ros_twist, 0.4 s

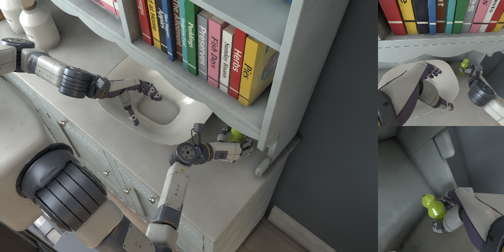R 587 -249 68, 87 24 -44, 26 -96 0, 54, tips 15 12 125, 21 80 125, 4 81 125, -12 82 122, -28 77 110. L 403 -40 222, 6 -61 -79, -99 -10 0, 88, tips 15 4 125, 21 -99 126, 4 -98 125, -12 -99 122, -28 -99 105. Base. Camera 32 -574 1161, 37 37 -85, 66 -75 -3

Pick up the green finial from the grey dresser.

right_twist: {linear: {x: 0.004, y: 0.001, z: -0.004}, angular: {x: 0.00, y: 0.00, z: 0.00}}
right_gripper: {position: 0.023}
right_thumb: {thumb_x: 0.000, thumb_y: 0.024, thumb_z: 0.000}
right_index: {index_x: 0.000, index_y: -0.029, index_z: 0.000}
right_middle: {middle_x: 0.000, middle_y: -0.033, middle_z: 0.000}
right_ring: {ring_x: 0.000, ring_y: -0.011, ring_z: 0.000}
right_little: {little_x: 0.000, little_y: -0.026, little_z: 0.000}
left_twist: {linear: {x: 0.000, y: 0.000, z: 0.000}, angular: {x: 0.00, y: 0.00, z: 0.00}}
left_gripper: {position: 0.088}
left_thumb: {thumb_x: 0.000, thumb_y: 0.000, thumb_z: 0.000}
left_index: {index_x: 0.000, index_y: 0.000, index_z: 0.000}
left_middle: {middle_x: 0.000, middle_y: 0.000, middle_z: 0.000}
left_ring: {ring_x: 0.000, ring_y: 0.000, ring_z: 0.000}
left_little: {little_x: 0.000, little_y: 0.000, little_z: 0.000}
cmd_vel: {linear: {x: 0.000, y: 0.000}, angular: {z: 0.000}}
